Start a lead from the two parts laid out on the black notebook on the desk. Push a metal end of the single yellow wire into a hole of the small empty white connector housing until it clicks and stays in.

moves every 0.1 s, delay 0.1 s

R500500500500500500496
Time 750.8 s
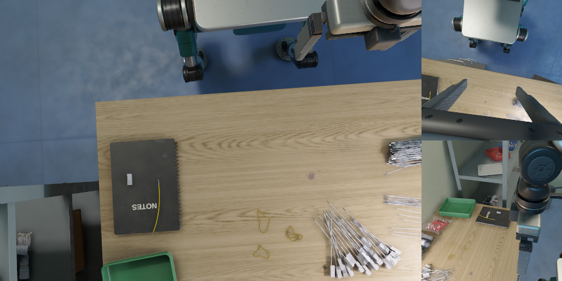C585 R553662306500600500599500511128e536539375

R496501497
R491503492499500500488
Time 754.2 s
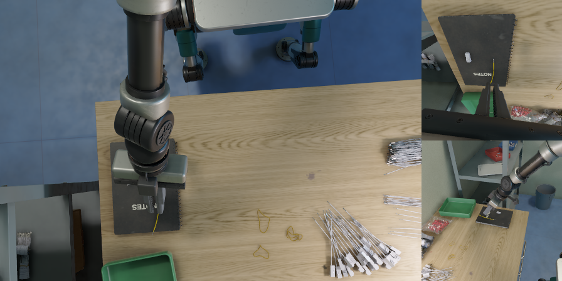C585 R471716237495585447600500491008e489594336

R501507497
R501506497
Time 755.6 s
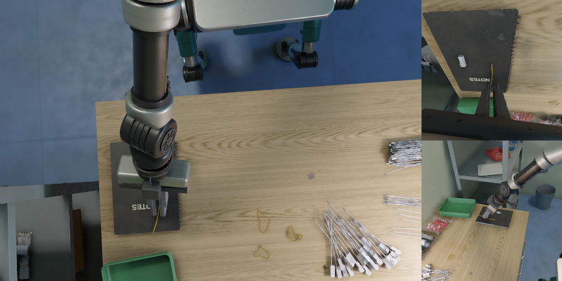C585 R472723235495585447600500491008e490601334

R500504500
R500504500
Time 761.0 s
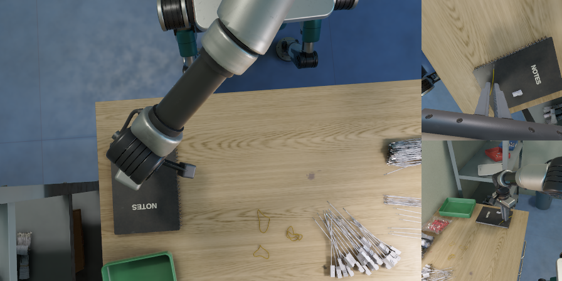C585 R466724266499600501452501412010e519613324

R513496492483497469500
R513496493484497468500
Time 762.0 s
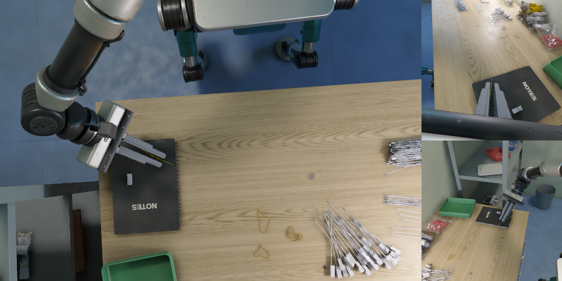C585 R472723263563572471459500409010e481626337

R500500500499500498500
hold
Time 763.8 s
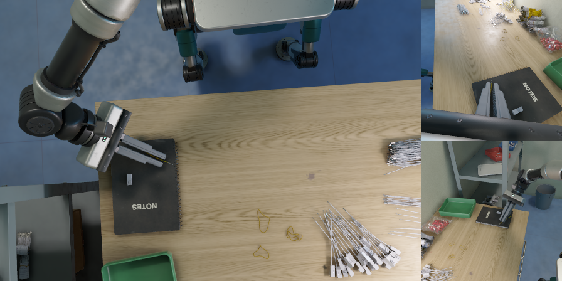C585 R472724263565571472460500408007e480630338

hold
R500500500500500500497
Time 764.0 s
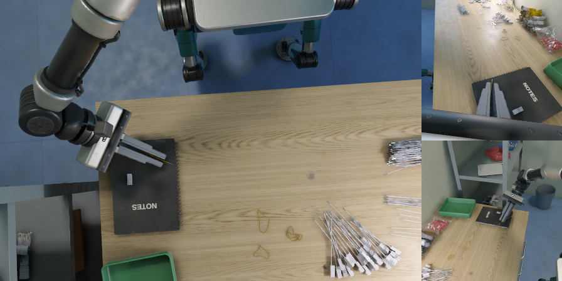C585 R472724263565571472460500408007e480630338

hold
hold
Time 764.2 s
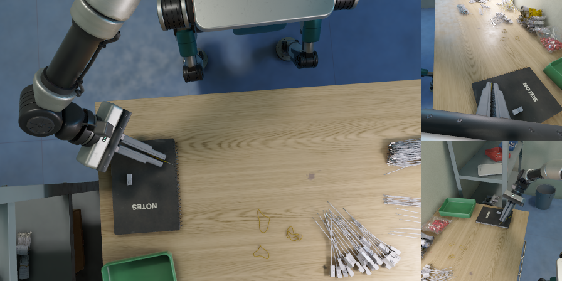C585 R472724263565571472460500408001e480630338

hold
hold
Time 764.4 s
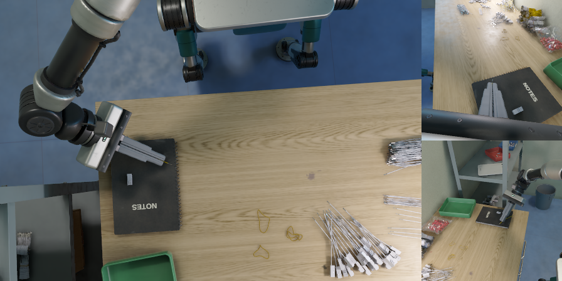C585 R472724263565571472460500408000e480630338

R496498501500503500500
R490497502500507500500
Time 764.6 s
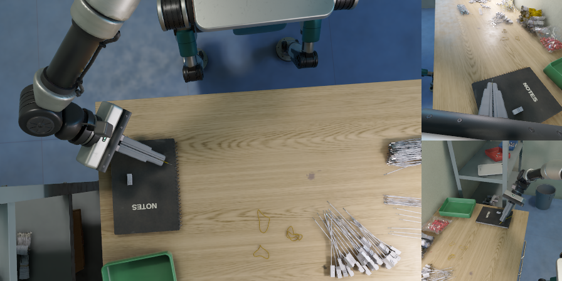C585 R472724263565571471460500409000e480629338

R481494503500516500500
R473493504500523500500
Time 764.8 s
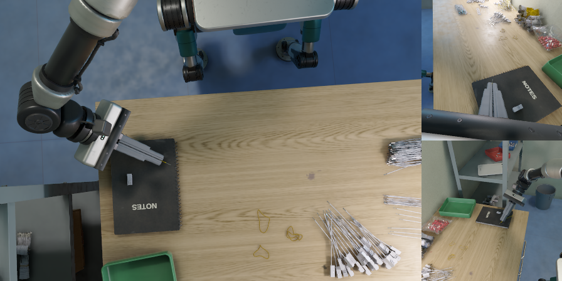C585 R470723263563571468454500411000e479626338

R469494505500529500500
R468496506500532500500
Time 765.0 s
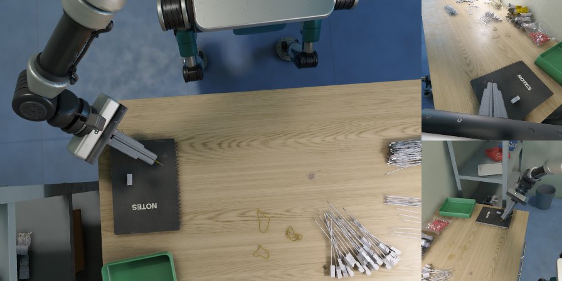C585 R465722264558571459442500419000e479619338

R471498505500534500500
R475499504500535500500e504460503
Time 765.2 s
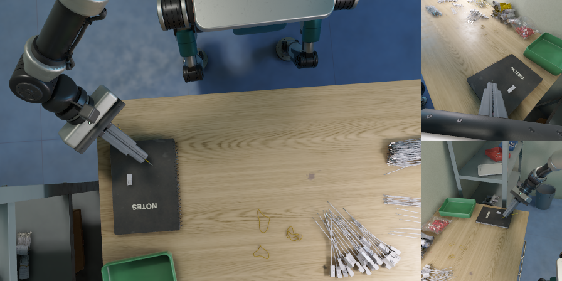C585 R460721265549570449428500431000e478612339

R479500503501535500500
R484502502501534500500
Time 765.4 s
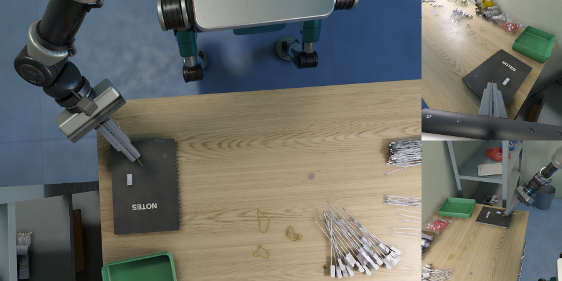C585 R457721265539570440416500446000e479606339

R488503501501534500500
R493505500500533500500
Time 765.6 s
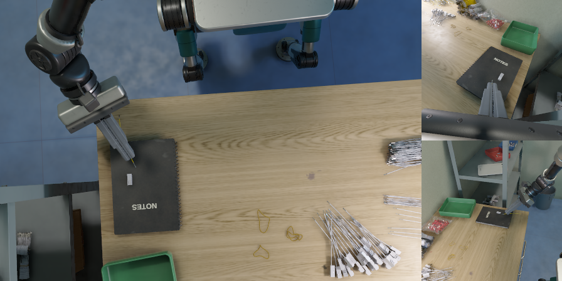C585 R454721265527570434408500462000e480601340

R497505499501530500500
R499505499501525500500
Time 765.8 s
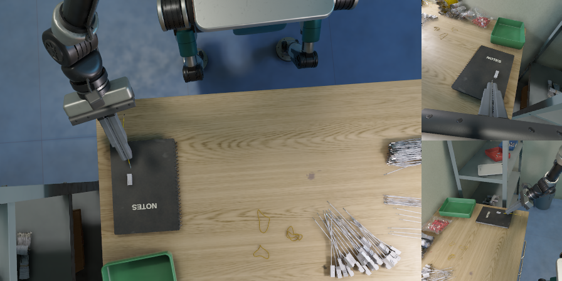C585 R454722265515570430402500479000e482597340

R500503498501518500500
R500502498500512500500
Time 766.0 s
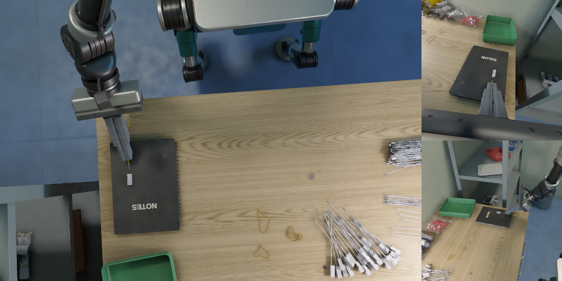C585 R454723265507571430400500490000e484595339

hold
hold
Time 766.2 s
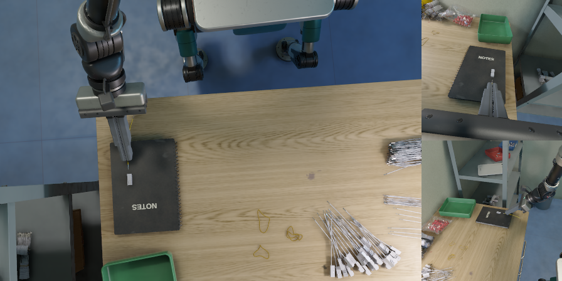C585 R454723264504571429400500495000e485595339

hold
hold
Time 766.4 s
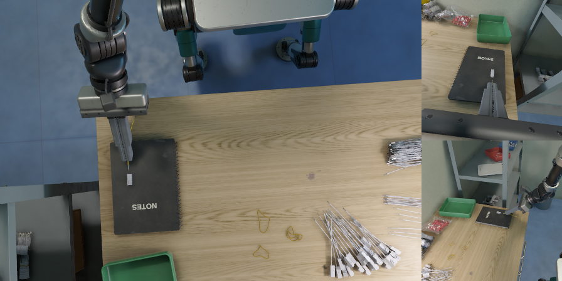C585 R454723264503570429400500496000e485595338

hold
R500500498
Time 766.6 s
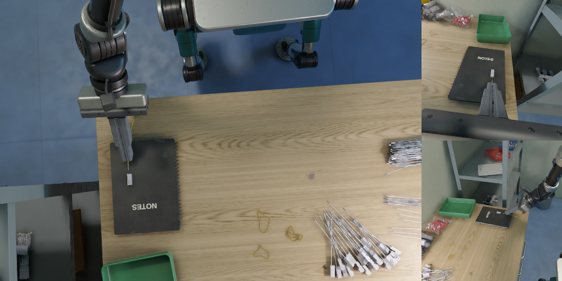C585 R454723264503570429400500496000e485595338

R500500497500500499500
R500500496
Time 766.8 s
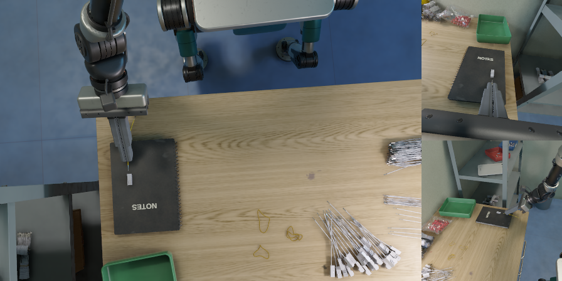C585 R454723264503570429400500496000e485595338

R500500496
R500500496
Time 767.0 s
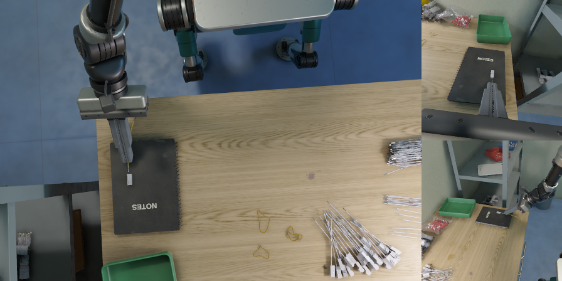C585 R454723263504570429400501496000e485595338

R500500495
R500500495
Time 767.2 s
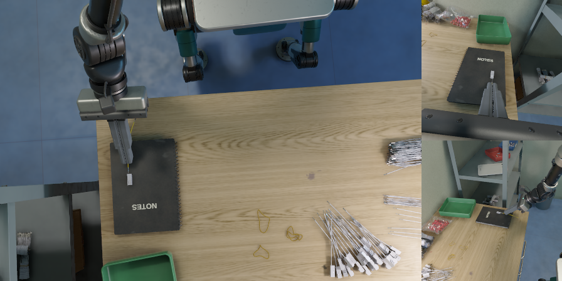C585 R454723263504570429400501496000e485596338

R500500495
R500500495
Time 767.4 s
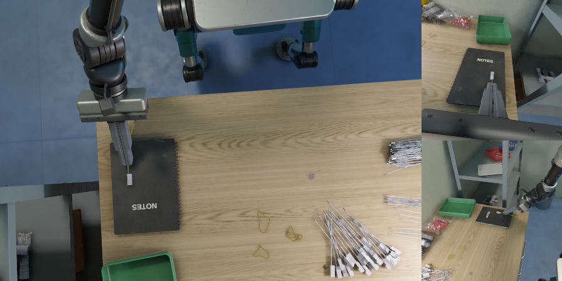C585 R454723262504570429400501496000e485596338

R501500495501500500500
R501500494
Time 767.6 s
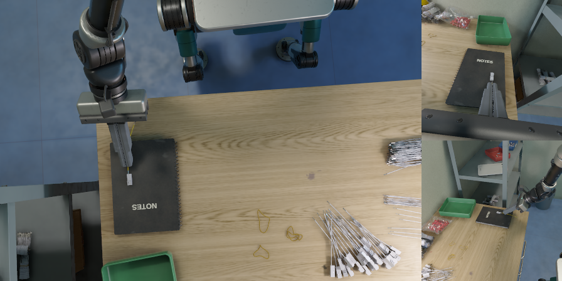C585 R454723261504571429400501496000e485596338

R502500493500500500500
R501500494
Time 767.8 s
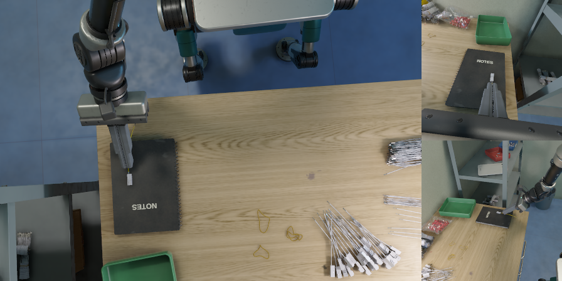C585 R454723260504571430400501496000e485596338

hold
hold
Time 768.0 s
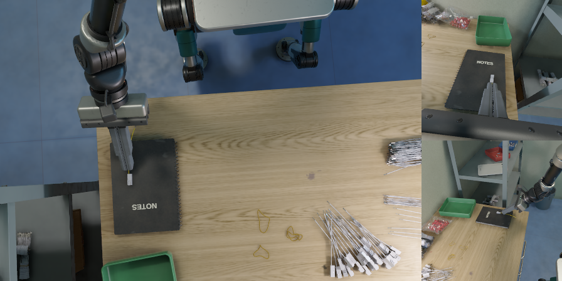C585 R454723259504571429400501496000e485596338

hold
hold
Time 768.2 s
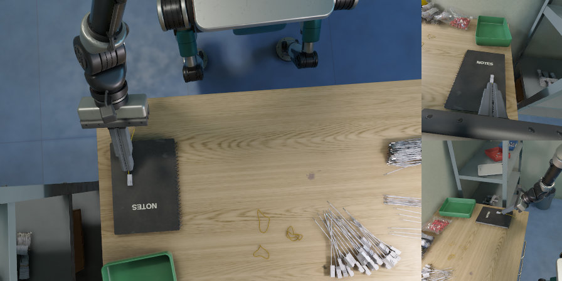C585 R454723259504571429400501496000e485597338

R499500500500496504500
R498500499500492508500
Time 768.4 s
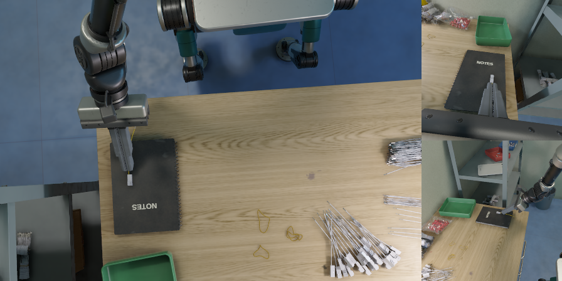C585 R454723259504571429400501495000e485597338

R497499498499484516500
R496499496499477523500
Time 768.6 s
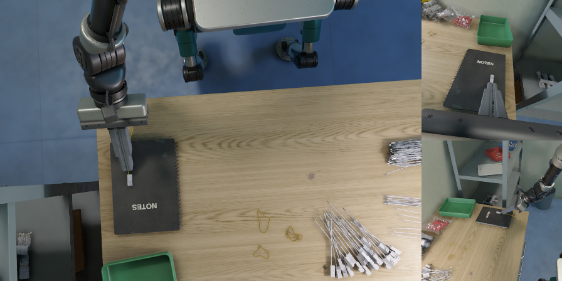C585 R454723259504571429401494489000e486597337

R499498494498471528500
R501497492498468532500e521506488
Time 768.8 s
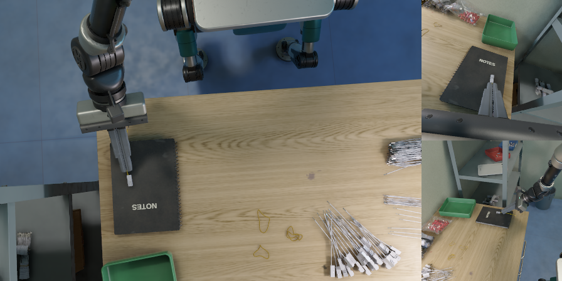C585 R453723258504571429405480475000e488598336

R502496491498467533500e524506487
R501495492498467534500
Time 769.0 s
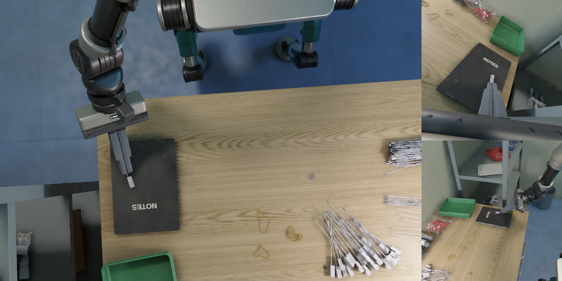C585 R454722257504571429416464459000e492599334

R499494492498467534500
R498494493498466534500
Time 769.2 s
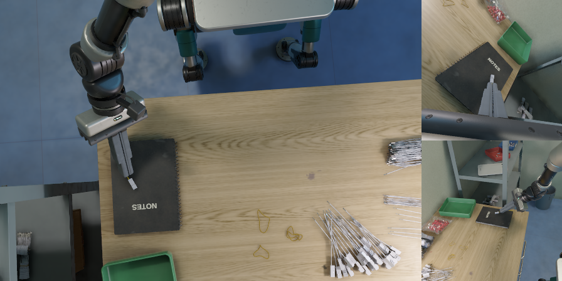C585 R453721256504571430433449446000e495599332

R498493492498466533500
R498492492498466533500
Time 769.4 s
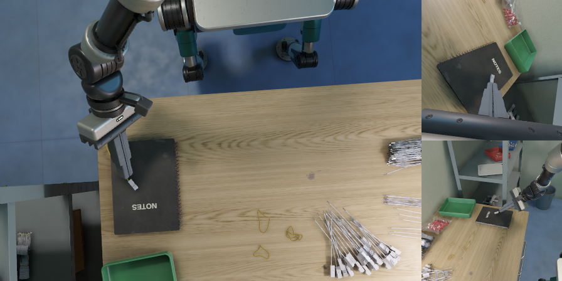C585 R453720255504571430454439436000e498600331

R499492492498466533500
R500493492497466534500
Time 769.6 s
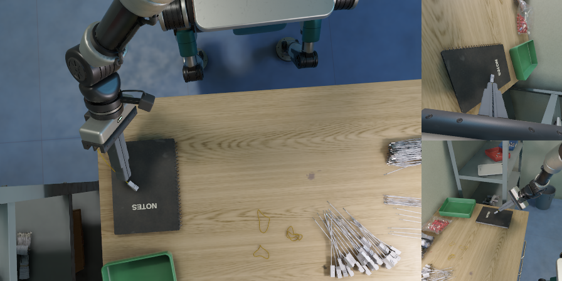C585 R453719253504571430478432430000e500601330

R501494493497466534500
R503493493497466534500
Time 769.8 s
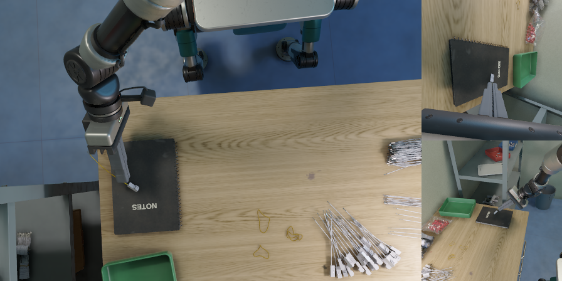C585 R453718252505571429504429429000e502602329

R504493493498466534500e523509492
R506494493498466534500e523508493
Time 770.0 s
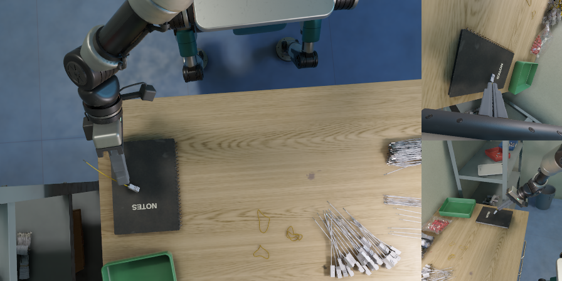C585 R453717251504571429530432434000e505603328

R506495494498466534500e523510493
R507496495497466534500
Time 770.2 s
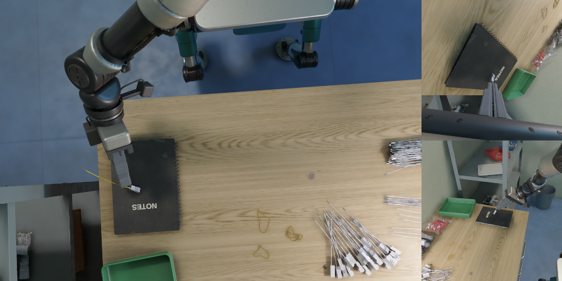C585 R454716250505571430554439442000e509605326

R508496496497466534500
R510497496497466533500
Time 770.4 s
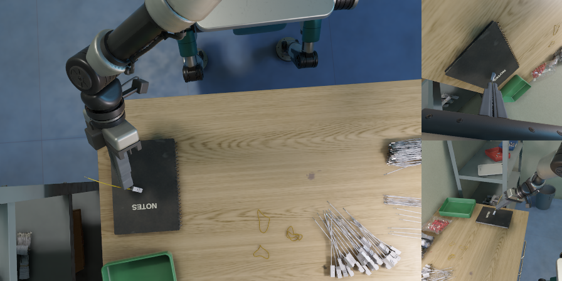C585 R456716249505571429574450455000e512606326

R509498497497467533500
R510499497498468532500
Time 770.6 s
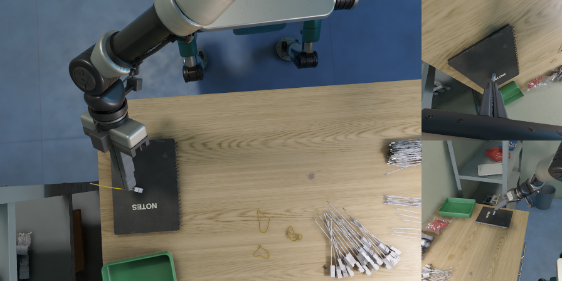C585 R457715249505571429588464470000e516608325

R509500499498471529500
R508500500498475525500e520512497
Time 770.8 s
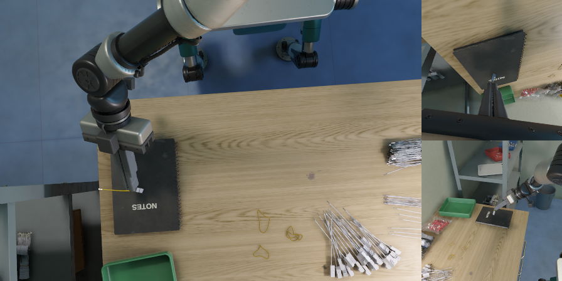C585 R459715248505571430597479486000e519610324

R506500500498482518500
R504501500499488513500
